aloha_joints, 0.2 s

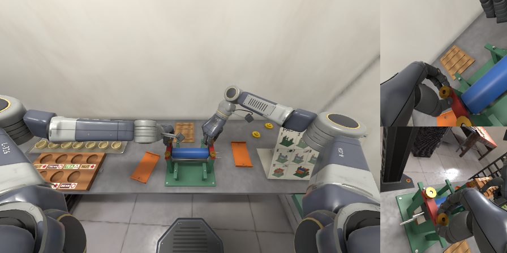R joints 31 84 -94 68 123 -86 -95, 469 -104 1021, 0 -1 -100, -64 77 -1, 18, tips 15 30 124, 24 62 125, 7 64 125, -10 40 60, -21 40 54. L joints 39 97 -109 114 49 -59 81, 468 104 1020, 0 1 -100, -98 18 0, 19, tips 16 -31 124, 24 -65 125, 6 -65 125, -9 -40 59, -21 -39 53. Torso joints 669. Base. Head 0 48. Camera 113 1 1528, 67 0 -75, 0 -100 0
[0.689, 1.692, -1.903, 1.995, 0.858, -1.022, 1.415, 0.19, 0.016, -0.031, 0.124, 0.024, -0.065, 0.125, 0.006, -0.065, 0.125, -0.009, -0.040, 0.059, -0.021, -0.039, 0.053, 0.538, 1.470, -1.645, 1.193, 2.142, -1.506, -1.658, 0.19, 0.015, 0.030, 0.124, 0.024, 0.062, 0.125, 0.007, 0.064, 0.125, -0.010, 0.040, 0.060, -0.021, 0.040, 0.054, 0.669, 0.000, 0.000, 0.000, 0.002, 0.839]

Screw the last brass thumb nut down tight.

[0.780, 1.763, -1.947, 1.958, 1.034, -0.690, 0.972, 0.03, 0.017, -0.057, 0.114, 0.022, -0.052, 0.121, 0.006, -0.052, 0.120, -0.010, -0.040, 0.057, -0.021, -0.040, 0.052, 0.673, 1.476, -1.661, 1.351, 2.130, -1.281, -1.363, 0.03, 0.018, 0.056, 0.114, 0.022, 0.049, 0.121, 0.006, 0.048, 0.118, -0.010, 0.040, 0.058, -0.021, 0.041, 0.052, 0.667, 0.000, 0.000, 0.000, 0.002, 0.839]
